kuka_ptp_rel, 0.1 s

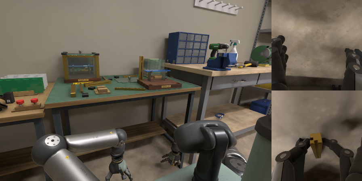R joints 90 50 -119 90 -58 -14 87, 568 -379 82, 18 -15 -97, 73 68 4, 19, tips 0 -20 145, 23 96 135, 0 16 146, -23 96 135. L joints 125 40 -114 130 -72 20 88, 409 171 321, 0 0 -100, 0 100 0, 126, tips 0 76 145, 23 -74 147, 0 -74 147, -23 -74 147. Torso joints 26. Base. Camera -145 336 1027, 87 -40 -29, -41 -91 3

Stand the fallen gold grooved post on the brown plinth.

R: PTP_REL {A1 1.53, A2 0.28, A3 1.19, A4 0.81, A5 -3.14, A6 2.62, A7 0.67}
R: GRIP(4.4)
R: SET_index({index_x 0.0, index_y -2.4, index_z 1.2})
R: SET_ring({ring_x 0.0, ring_y -2.4, ring_z 1.2})
L: PTP_REL {A1 -0.14, A2 -0.01, A3 -0.09, A4 0.00, A5 0.08, A6 -0.18, A7 0.00}
SET_torso({t1 1.1})
